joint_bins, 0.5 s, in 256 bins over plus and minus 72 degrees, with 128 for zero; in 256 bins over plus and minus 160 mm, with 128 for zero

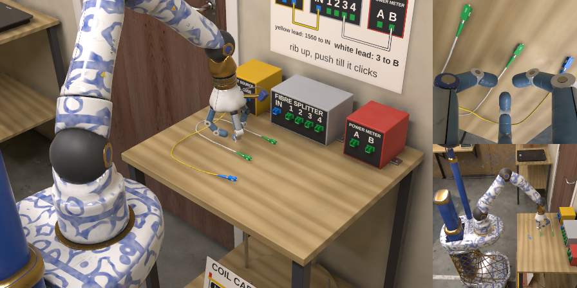R joints -27 38 -35 106 24 41 166, 528 -15 52, 5 -9 -99, -99 9 -6, 24, tips 0 -20 133, 17 10 133, -17 10 132. Torso joints 501. Base. Camera -520 -758 868, 67 51 -55, 58 -81 -4

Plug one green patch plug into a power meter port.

125 134 123 126 134 132 128 44 128 128 128 128 128 128 128 128 128 128 128 128 128
